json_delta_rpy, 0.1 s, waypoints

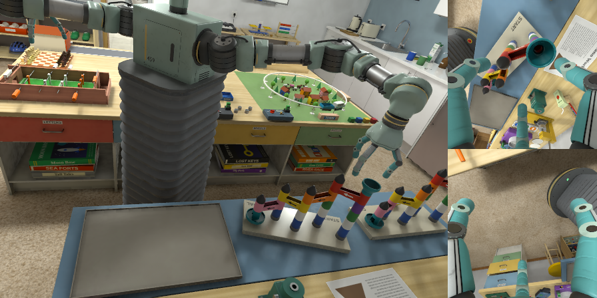R 164 -587 368, 0 0 -100, 0 100 0, 142, tips 0 -82 147, 71 41 147, -71 41 147. L 51 767 332, 0 -3 -100, -14 99 -3, 102, tips 0 60 146, 51 -30 147, -51 -29 146. Base. Camera 906 669 777, -76 -33 -55, -50 85 17

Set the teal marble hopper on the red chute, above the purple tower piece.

{"right": {"position": {"x": 0.2, "y": -0.2, "z": -0.6}, "rotation": {"roll": 0.1, "pitch": -0.1, "yaw": 0.0}}, "left": {"position": {"x": 12.8, "y": -27.2, "z": 2.1}, "rotation": {"roll": -0.9, "pitch": -0.3, "yaw": 0.0}, "grip": 0.73, "thumb": {"thumb_x": 0.0, "thumb_y": 0.3, "thumb_z": -0.2}, "index": {"index_x": 0.1, "index_y": -0.7, "index_z": -0.2}, "middle": {"middle_x": -0.6, "middle_y": -0.2, "middle_z": -0.1}}, "base": {"forward": 0.1, "left": -0.2, "turn_left": 0.0}}
